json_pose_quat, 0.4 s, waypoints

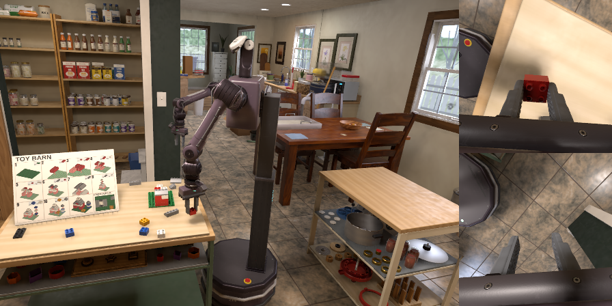R 508 -203 124, 0 0 -100, 96 -30 0, 44. L 181 543 73, 0 0 -100, 69 72 0, 30. Base. Camera -188 1721 789, 16 -93 -33, -98 -19 5
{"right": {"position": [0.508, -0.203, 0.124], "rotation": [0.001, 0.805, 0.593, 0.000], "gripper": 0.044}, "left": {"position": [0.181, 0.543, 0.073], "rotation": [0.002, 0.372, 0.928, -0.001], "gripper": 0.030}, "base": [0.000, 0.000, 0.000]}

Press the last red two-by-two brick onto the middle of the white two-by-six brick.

{"right": {"position": [0.509, -0.203, 0.123]}, "left": {"position": [0.308, 0.452, 0.128], "rotation": [0.001, 0.479, 0.878, 0.001], "gripper": 0.001}}
